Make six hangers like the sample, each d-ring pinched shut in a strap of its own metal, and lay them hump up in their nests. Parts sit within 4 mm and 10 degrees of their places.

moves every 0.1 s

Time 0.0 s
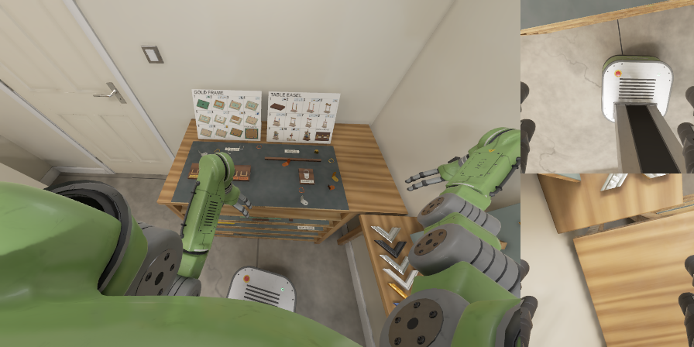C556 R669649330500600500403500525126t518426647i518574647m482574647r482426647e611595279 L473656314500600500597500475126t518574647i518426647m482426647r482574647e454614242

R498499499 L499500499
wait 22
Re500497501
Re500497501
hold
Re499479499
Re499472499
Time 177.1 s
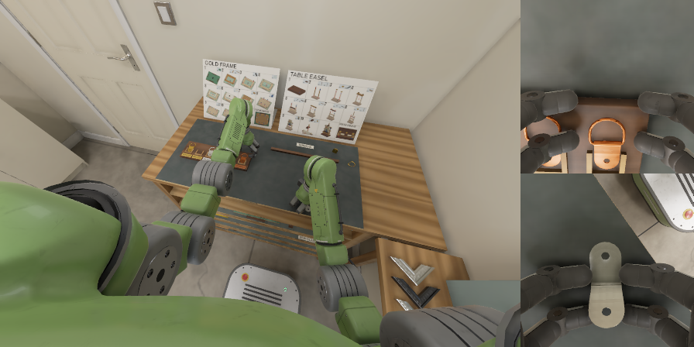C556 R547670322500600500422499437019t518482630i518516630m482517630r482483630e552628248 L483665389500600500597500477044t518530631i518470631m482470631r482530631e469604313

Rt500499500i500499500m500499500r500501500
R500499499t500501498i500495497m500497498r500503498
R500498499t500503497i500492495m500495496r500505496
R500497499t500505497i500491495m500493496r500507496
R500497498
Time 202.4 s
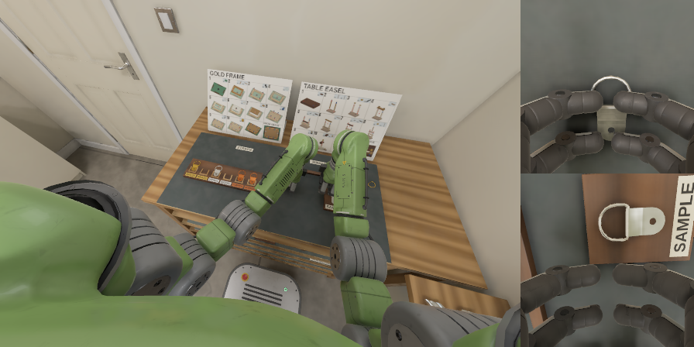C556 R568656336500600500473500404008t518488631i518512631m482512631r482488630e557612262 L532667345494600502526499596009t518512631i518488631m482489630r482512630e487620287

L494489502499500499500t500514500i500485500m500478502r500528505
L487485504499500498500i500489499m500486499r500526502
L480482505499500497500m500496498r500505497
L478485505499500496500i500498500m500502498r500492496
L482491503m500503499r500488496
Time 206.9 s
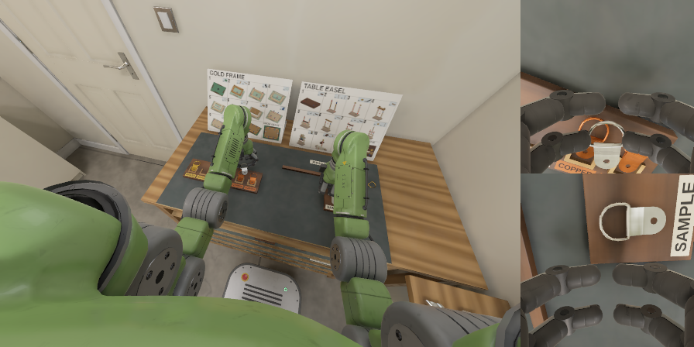C556 R568656335500600500473500404008t518488631i518512631m482512631r482488630e557612261 L481656367501600500600499508009t518515628i518491627m482479631r482520631e466609292

L467499515501527501500
L474499511501522501500t500501500i500499500m500509496r500491496
L481499508500517501500
L488499505500511500500r500492496
hold
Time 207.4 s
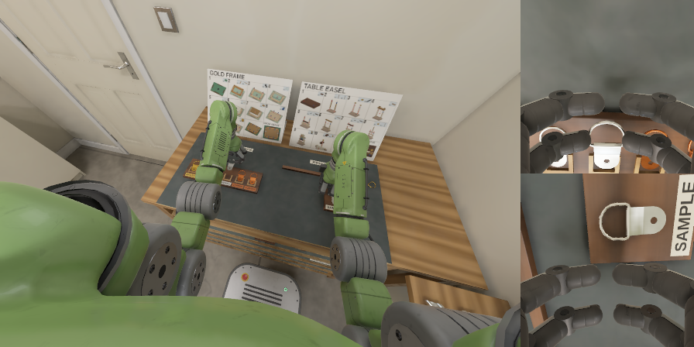C556 R568656335500600500473500404008t518488631i518512631m482512631r482488630e557612261 L470656372500600500597500477010t518516628i518490627m482479631r482520631e462605296

Lr500491496
hold
hold
Li500501500m500510496
Lt500499500
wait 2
L500504498t500500501m500509496
L500510497t500501501i500499500
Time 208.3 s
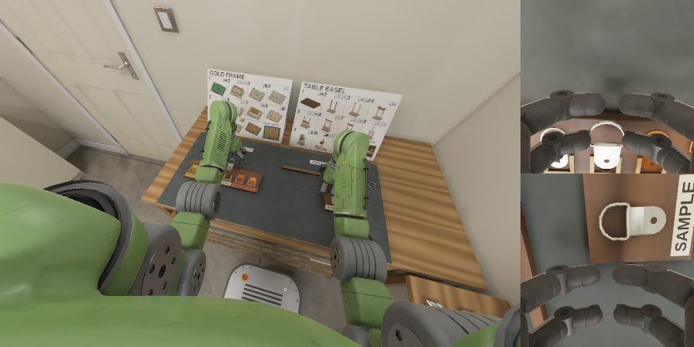C556 R568656335500600500473500404008t518488631i518512631m482512631r482488630e557612261 L470657372500600500597500477009t518515628i518491627m482479631r482520631e462606296

L500513497r500492496
L500511497t500501502i500493504m500504500r500496500
L500509496m500505500r500495500
L499506494m500506499r500494500
L498503492m500507498r500493499
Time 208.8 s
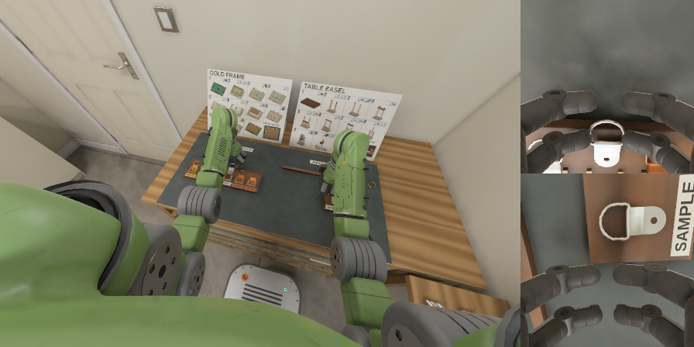C556 R568656335500600500473500404008t518488631i518512631m482512631r482488630e557612261 L470662370500600500597500477016t518517630i518485631m482480632r482520633e462609294

L497501490i500499500m500507497r500493497
L497500488m500508497r500492496
L497499488t500503500i500496500m500505496r500495496
L498500489t500509500i500491500m500499496r500501496
L498500492t500513500i500487500m500493496r500507496
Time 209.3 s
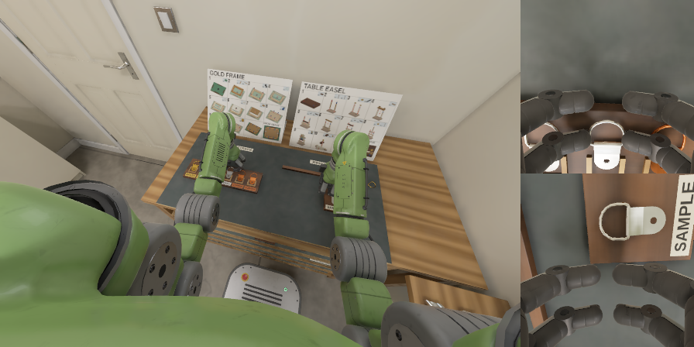C556 R568656335500600500473500404008t518488631i518512631m482512631r482488630e557612261 L469663366500600500597500477024t518520631i518480631m482479631r482521631e461611289

Lm500492497r500509497
L500499498m500492500r500508500
Lm500495502r500505502
hold
hold
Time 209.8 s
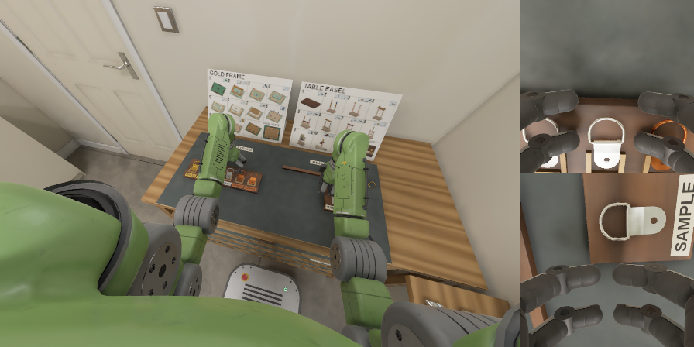C556 R568656335500600500473500404008t518488631i518512631m482512631r482488630e557612261 L469663365500600500597500477044t518530631i518470631m482470631r482530631e461611288

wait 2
L500501500500499501500t500498500i500505500m500505500r500495500
L500502501500497501500t500495500i500508500m500508500r500492500
L500502501t500490500i500512500m500512500r500488500
L500501500t500495500i500502500m500502500r500498500
Lt500498499i500503498m500502498r500497498
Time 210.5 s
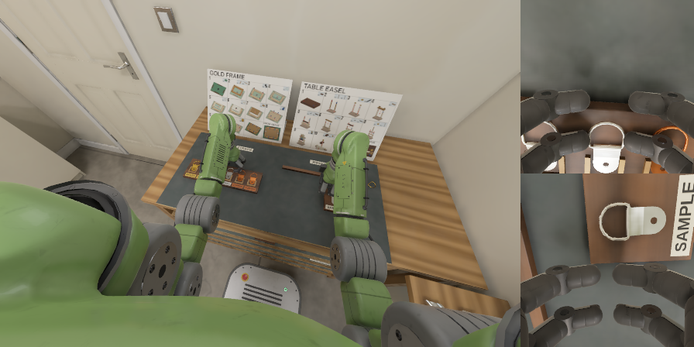C556 R568656335500600500473500404008t518488631i518512631m482512631r482488630e557612261 L469664365499600500598501480027t518522631i518479631m482479631r482521631e461611289

Lt500499499i500503498m500503498r500497498
L500499499t500498499i500505498m500505498r500495498
L500498499t500496499i500506498m500506498r500494498
Lt500496499i500506498m500508498r500492498
L500498499t500496499i500505498m500509497r500492497
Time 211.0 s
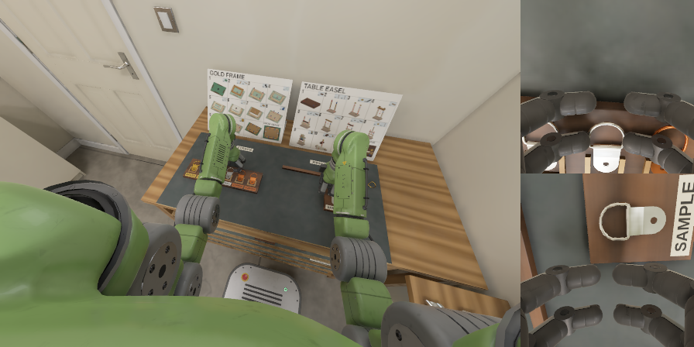C556 R568656335500600500473500404008t518488631i518512631m482512631r482488630e557612261 L469664365499600500598501480018t518519629i518485628m482479630r482521630e461611289

L500498498t500497499i500504499r500491497
L499497498m500510496r500491496
L499498498
L499499498m500509496
Lt500503501i500496501m500505497r500495497
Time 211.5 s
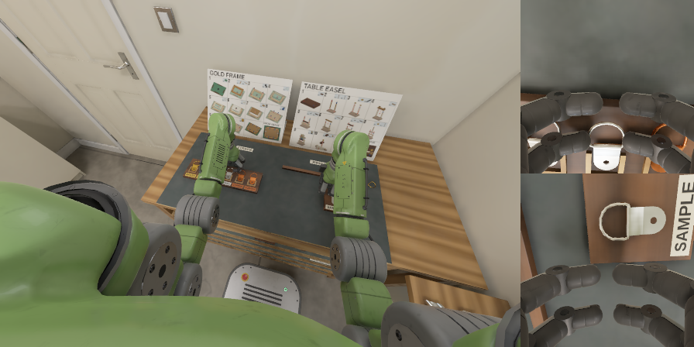C556 R568656335500600500473500404008t518488631i518512631m482512631r482488630e557612261 L468663365499600500598501480011t518516628i518489627m482479630r482521630e461611288

Lt500510503i500488503m500497500r500503500
Lt500513504i500483503m500492500r500509500
Lt500511503i500485503m500490501r500510501
Li500491501m500493500
Lt500502500m500497500r500503500
